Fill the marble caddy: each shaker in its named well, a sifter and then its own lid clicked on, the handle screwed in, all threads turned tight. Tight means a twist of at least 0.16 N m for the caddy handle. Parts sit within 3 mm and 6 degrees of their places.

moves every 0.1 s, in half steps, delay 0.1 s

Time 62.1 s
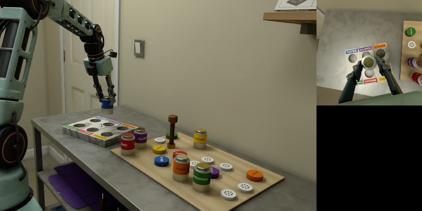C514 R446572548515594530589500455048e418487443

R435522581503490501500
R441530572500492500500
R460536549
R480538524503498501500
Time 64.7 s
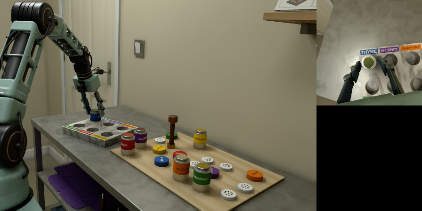C514 R433592564514593533592500460061e414495458

R509446488500502500500
R522456475498506501500
R540468451498510501500
R558476431498512501500
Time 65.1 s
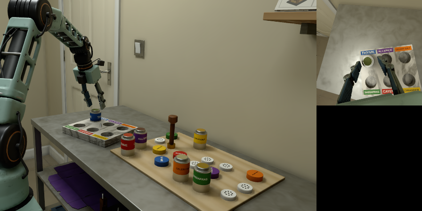C514 R436581560515594532590500457061e415491451

R565482419499516503500
R569488417498518504500
R568492416497520502500
R571494414497522502500
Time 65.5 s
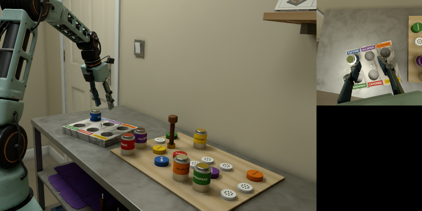C514 R450578542517594530585502447061e417485438

R571496414497524502500
R572496415497526502500
R571498414495528503500
R569498415495526503500
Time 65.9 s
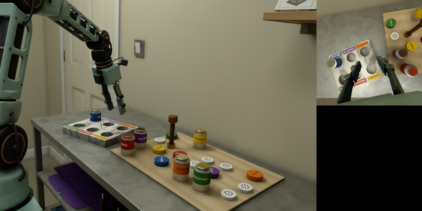C514 R466577523520595525573502432061e418482429

R571500414497528502500
R571500416498528504500
R573500413498528504500
R572500415497528502500
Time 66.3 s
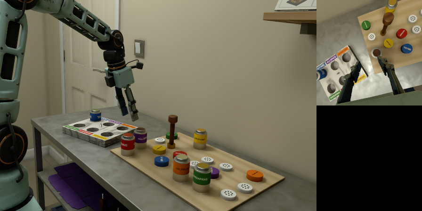C514 R481576505522596519557503418061e419481422

R571500414497528502500
R572500415495528503500
R571500416497528502500
R571500416497528502500
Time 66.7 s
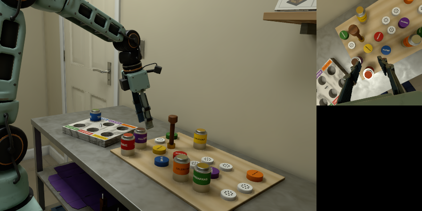C514 R497576486523597512539502408061e421480420

R571500414497526502500
R572502415497524502500
R571502416497524502500
R571502414497524502500
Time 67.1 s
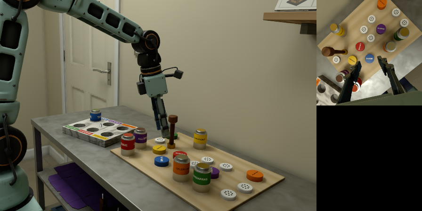C514 R513577467523597506520501402061e425481421

R571502414498522501500
R572504415498520501500
R571506416498516501500
R565510419498514501500
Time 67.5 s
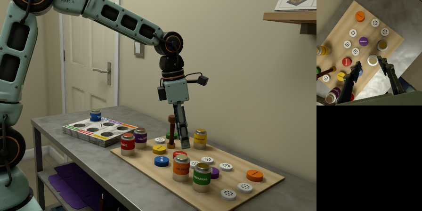C514 R529577448521598501504501400061e434484424

R549516439498512501500
R532522464
R517516482499502498500e512506511
R504506495
